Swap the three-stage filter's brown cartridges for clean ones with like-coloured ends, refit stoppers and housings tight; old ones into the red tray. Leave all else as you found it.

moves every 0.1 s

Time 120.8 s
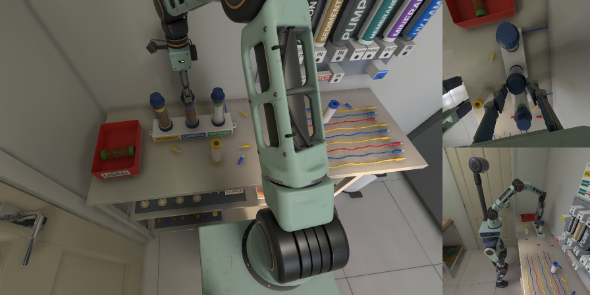C557 R470627394500600500489500599049e516525327 E492557

R500500500500534500460
R500500500500511500460e501500500
R500500500500481500460
R500500499500456500490
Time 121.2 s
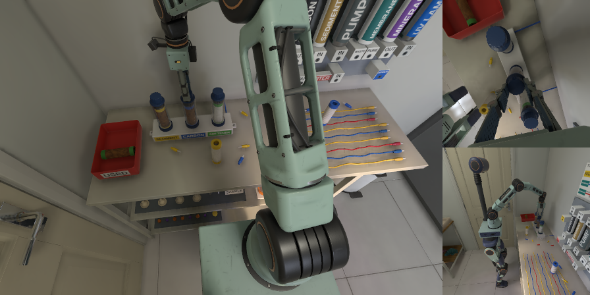C557 R470627394500600500498500600039e515524327 E492557

R500500499500445500490
R500500499499444501490
R500500499499444501500e516506509
R500500499499444500500
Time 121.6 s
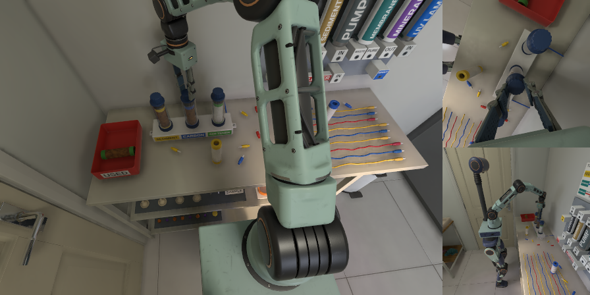C557 R470627394500600501418500557038e520526330 E492557

R500500499499445500500
R501500499499445500500
R501500498499445500500e515508509
R501500498499444500500
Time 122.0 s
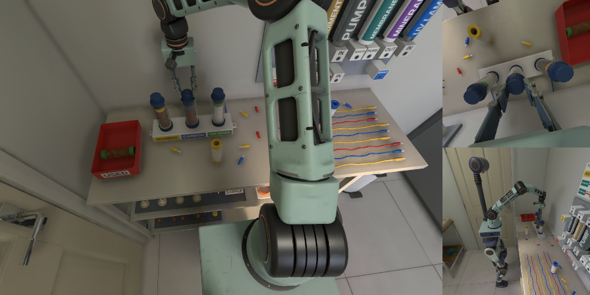C557 R470627394500600501401500488038e526529333 E492557

R501500498499444500500
R501500498499444500500
R501500499499445500500
R501500499499445500500e513513509
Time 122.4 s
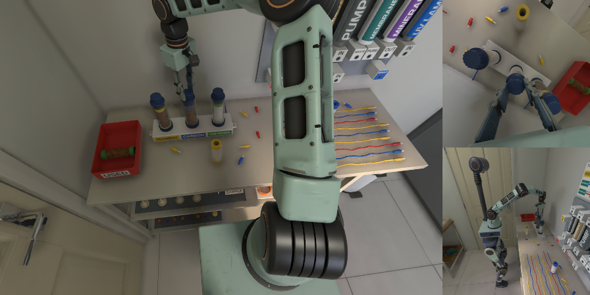C557 R469627394500600501451501413038e531532336 E492557

R501500499499445500500
R501500499499445500500
R502500499499444500500
R501500499499444500500e511514509
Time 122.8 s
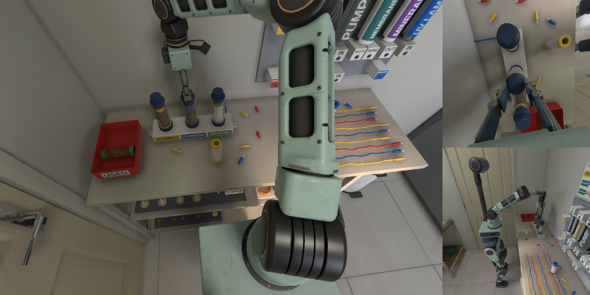C557 R470627394500600501532501405038e536536339 E492557

R501500499499445500500
R501500499499445500500
R501500500499444500500e508515508
R501500500499444500500
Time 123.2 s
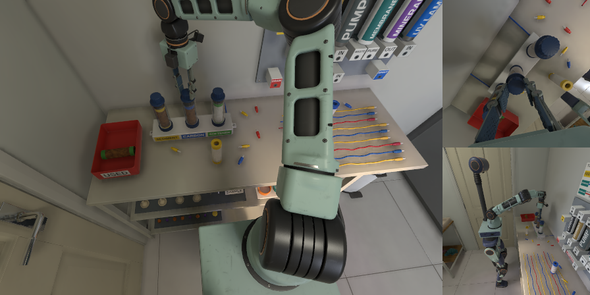C557 R470627394499600501592501461038e540542342 E492557

R501500500499445500500
R501500500500445500500e506513506
R501500500500445500500
R500500500500448500500
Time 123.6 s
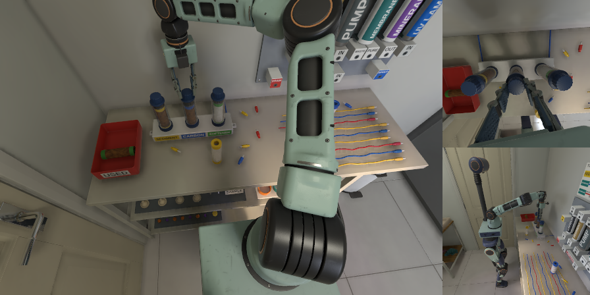C557 R470626394500600500595500532038e542547344 E492557

R500500500500468500500
R500500500500488500500
hold
hold
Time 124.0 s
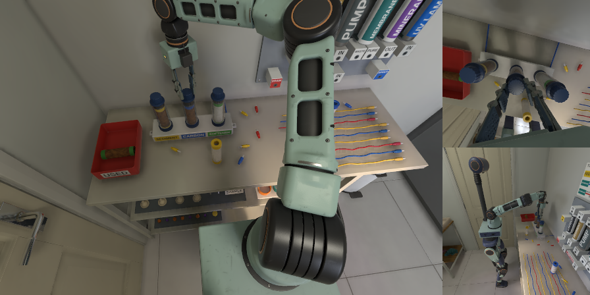C557 R470626394500600500582500558038e543549345 E492557

R500500500500498500512
R500500500500501500500
R500500500500521500500e500498499
R500500499500543500500
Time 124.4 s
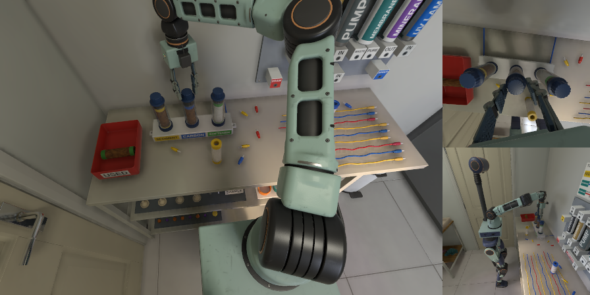C557 R470626394500600500588500548050e543548345 E492557

R500500500500554500500
R500499500500555499500e494489495
R499500500500555499500
R500500500500555500500
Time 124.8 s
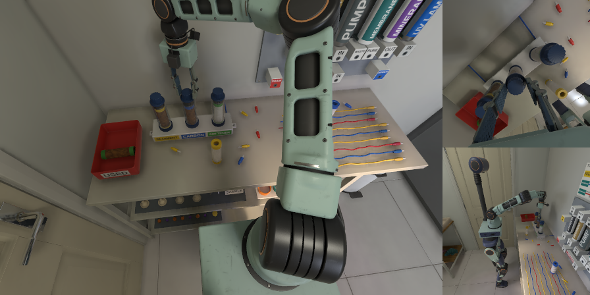C557 R470627394500600500595500469050e540544343 E492557

R500499500500556500500e494488494
R500500499500556500500
R499500500500555499500
R500500500500555499500e491490493
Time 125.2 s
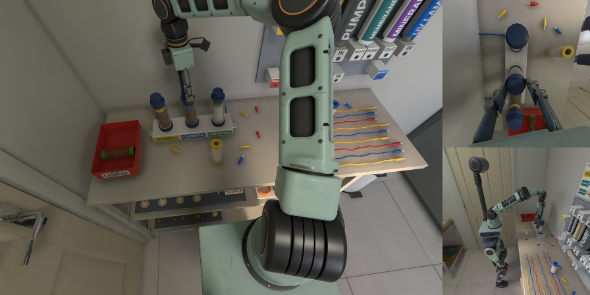C557 R470627394500600500530500405050e536538340 E492557

R500500500500555500500
R501500500500556500500
R500499500500556500500
R499499500500555500500e490491494
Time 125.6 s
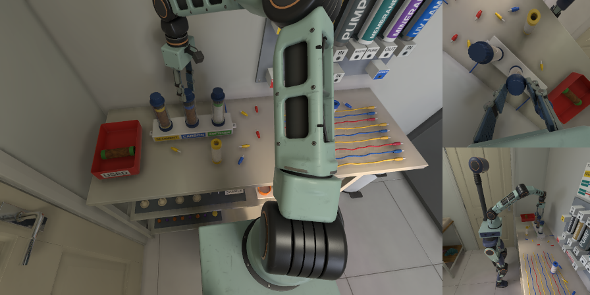C557 R470626394500600500450500414050e532533336 E492557

R500500500500555499500
R501501501500556499500
R500500500500555500500
R500499500500555500500e491493493
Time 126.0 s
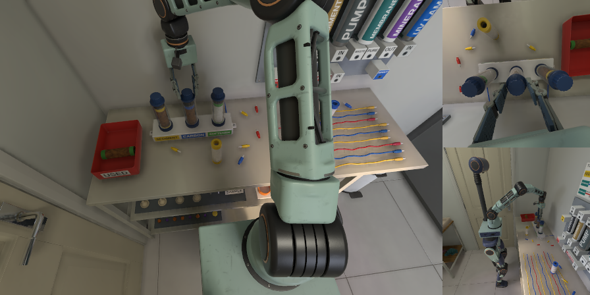C557 R470626394500600500402500479050e527529333 E492557

R500499500500555500500
R500500500500556499500
R500500500500556499500
R500500500501555500500e489494494
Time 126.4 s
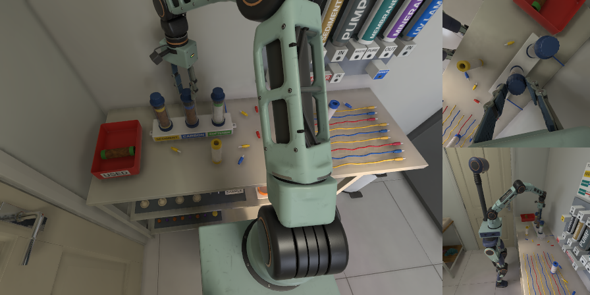C557 R470626394500600500413500550050e521526330 E492557

R501500500501555500500
R501500500500556499500
R499500500500555499500
R499500500500551500460e490497495
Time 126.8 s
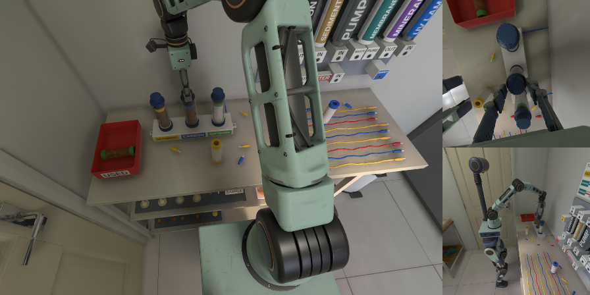C557 R470626394500600500489500599050e516524327 E492557

R500500500500534500460
R501500500500511500460
R500500499500481500461
R500500499500457500500
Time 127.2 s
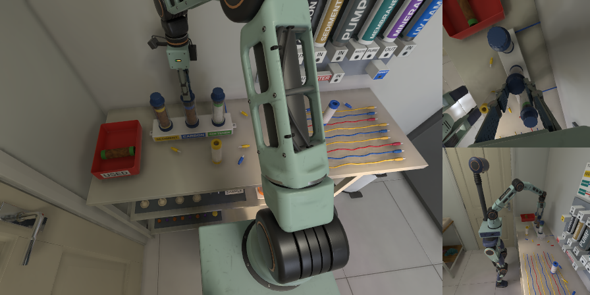C557 R470626394500600500497500600038e515524327 E492557

R500500499500446500500
R500500499500444500500e515505508
R500500499500443501500
R500500499499444501500
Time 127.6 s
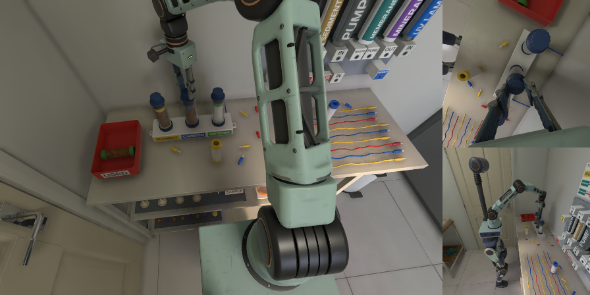C557 R470626394500600501418500558038e521526330 E492557

R500500499499444501500
R500500498499444501500
R501500498499444501500e515508508
R501500498499444501500
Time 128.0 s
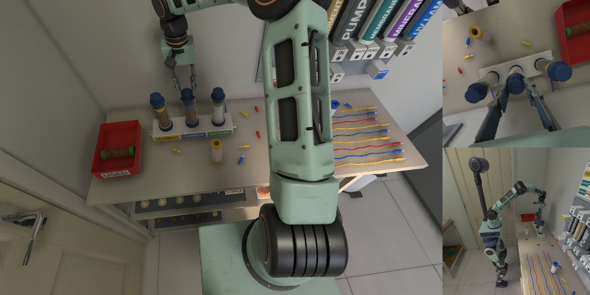C557 R470626394500600501402501478038e526528332 E492557

R501500498499444501500
R501500498499444500500e514510509
R501500498499445500500
R501500499499444500500
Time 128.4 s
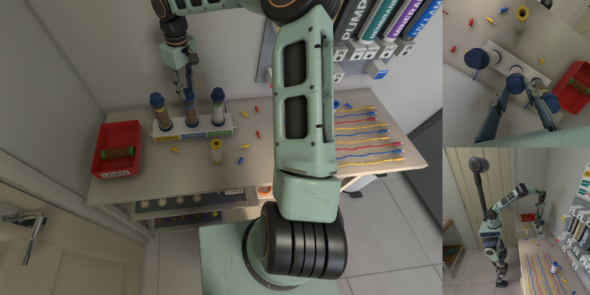C557 R469626394500600501451501413038e531532335 E492557

R502500499499445500500
R502500499499445500500e512513509
R502500499499444500500
R502500499499444500500
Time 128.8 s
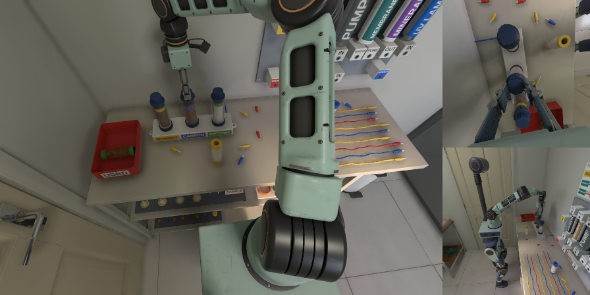C557 R469626394500600501522501402038e536536339 E492557

R501500499499445500500
R501500499499445500500e509515509
R501500500499444500500
R501500500499444500500
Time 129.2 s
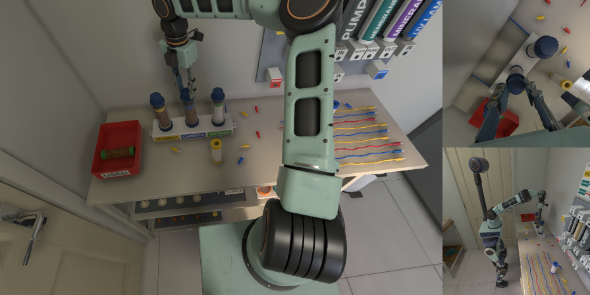C557 R470626394499600501587501451038e540542342 E492557

R501500500499444499500e506515508
R501500500499445500500
R501501500500445500500
R500500499500448500500
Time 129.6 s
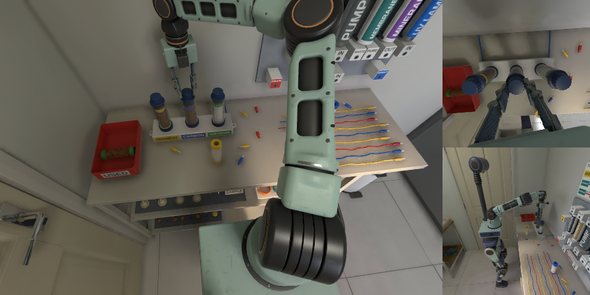C557 R470626394500600501591500540038e543547344 E492557

R500497500500468499500e501508503
R500495500500488500500
R500496500
R500497500500500500500
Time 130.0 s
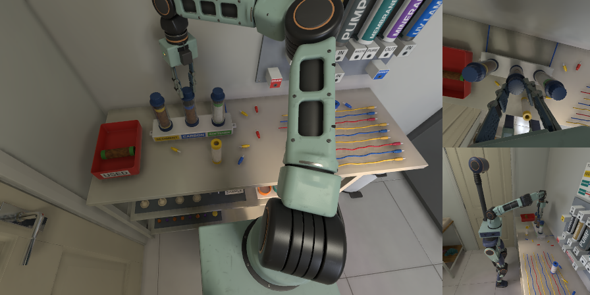C557 R470624394500600500582500557038e543549345 E492557

hold
hold
R499485500500508500500
R498470500500516500500
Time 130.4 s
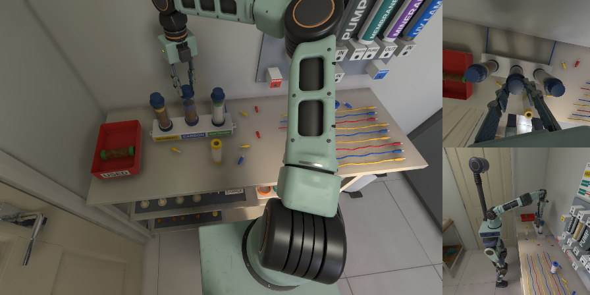C557 R470620394500600500586500551038e543548344 E492557

R499456500500518500500
R500451500500517500500
R500447500500511500500
R501449498e491484491
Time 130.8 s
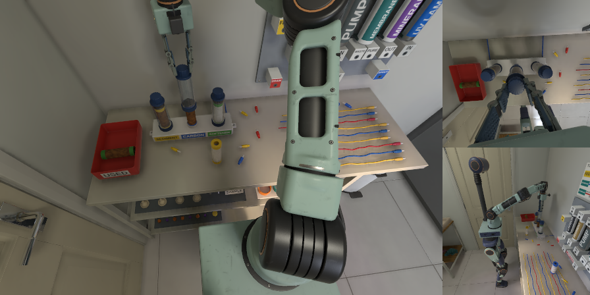C557 R470598394500600500595500532038e539538340 E492557

R509457488500501500500e505483488
R519470476500502500500e522479483
R530489469500504500500e537480479
R535508468500504500500
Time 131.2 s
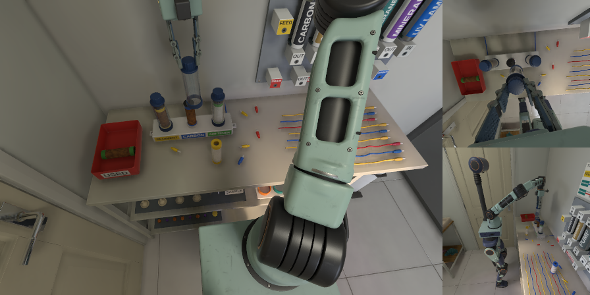C557 R479589384500600501596500528038e547530332 E492557

R537525474499504500500
R536534481498504500500
R534540487498504500500
R533542489499504500500e530508491
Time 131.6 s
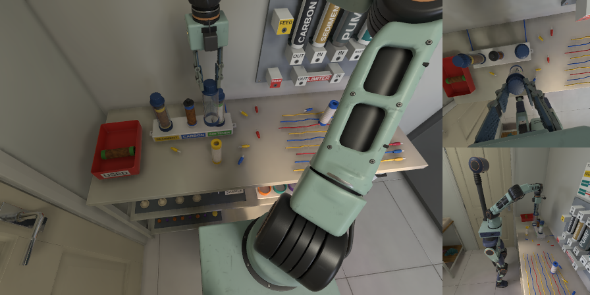C557 R494605376500600500597500523038e564528324 E492557

R532542491500504500500e528510493
R532543493500504500500e526511494
R531543494500505500500e522511495
R528544494500504500500e519512496
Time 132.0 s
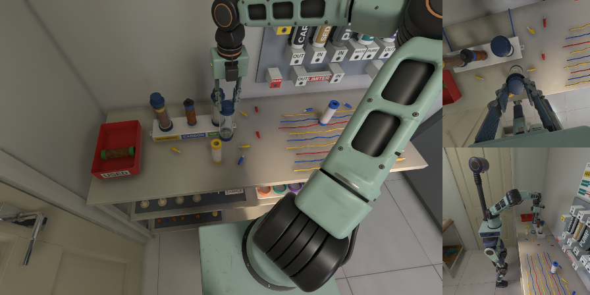C557 R508624373500600501599500516038e576533321 E492557

R521540495500503500500e514512499
R514535496500503499500e508511503
R507525498
R502516499
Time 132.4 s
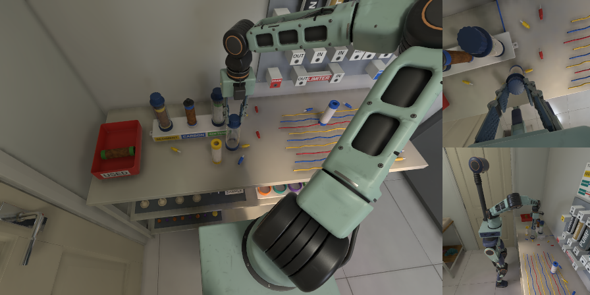C557 R513638372500600501599500513038e580538322 E492557

R500507500
hold
hold
R500501500500500500518
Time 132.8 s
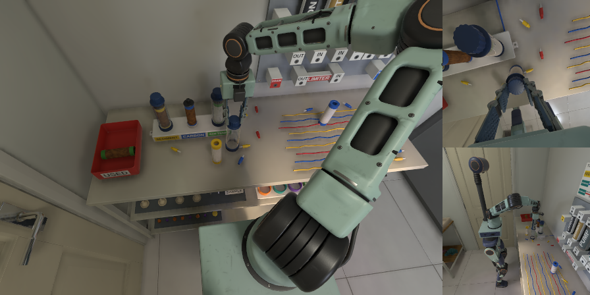C557 R513639372500600500599500513038e580538323 E492557

hold
hold
hold
hold
hold
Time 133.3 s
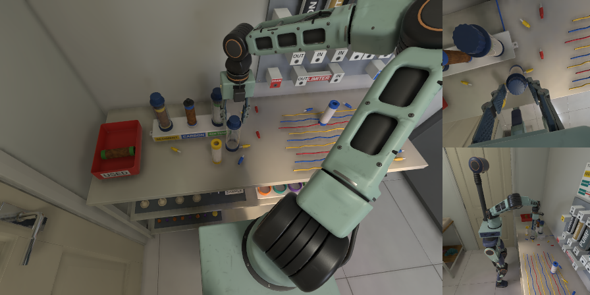C557 R513639372500600500599500513056e580538323 E492557

R496490501
R489474502
R476469505500500500480
R462478508
